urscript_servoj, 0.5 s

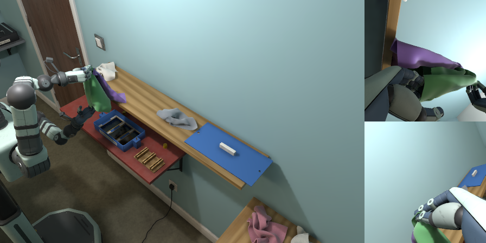R joints 170 4 66 119 82 10 113, 474 -46 1381, 90 41 -12, 42 -91 1, 0, tips 14 43 104, 20 47 107, 4 36 104, -10 38 103. L joints 41 21 92 112 -65 -10 -16, 419 -28 1179, -4 -41 91, -100 10 0, 37, tips 13 -15 104, 17 -64 105, 3 -64 106, -11 -65 102. Torso joints 770. Base. Camera -49 -1132 2116, 53 50 -69, 69 -72 1
servoj([2.9665, 0.0624, 1.1536, 2.0790, 1.4383, 0.1811, 1.9689]) # right
rq_move(255) # right
set_thumb([0.014, 0.043, 0.104]) # right
set_index([0.020, 0.047, 0.107]) # right
set_middle([0.004, 0.036, 0.104]) # right
set_ring([-0.010, 0.038, 0.103]) # right
servoj([0.7071, 0.3665, 1.5974, 1.9545, -1.1416, -0.1756, -0.2783]) # left
rq_move(139) # left
set_thumb([0.013, -0.015, 0.104]) # left
set_index([0.017, -0.064, 0.105]) # left
set_middle([0.003, -0.064, 0.106]) # left
set_ring([-0.011, -0.065, 0.102]) # left
set_torso([0.770])
set_base([0.000, 0.000, 0.0000])

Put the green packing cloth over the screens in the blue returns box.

servoj([2.9667, 0.0624, 1.1533, 2.0796, 1.4391, 0.1814, 1.9707]) # right
set_thumb([0.017, 0.073, 0.085]) # right
set_index([0.015, 0.021, 0.095]) # right
set_middle([0.005, 0.028, 0.099]) # right
servoj([0.6853, 0.3130, 1.6094, 1.9185, -1.1724, -0.1975, -0.2619]) # left
rq_move(138) # left
set_thumb([0.012, -0.014, 0.104]) # left
set_middle([0.003, -0.063, 0.105]) # left
set_base([0.000, 0.000, 0.0005])
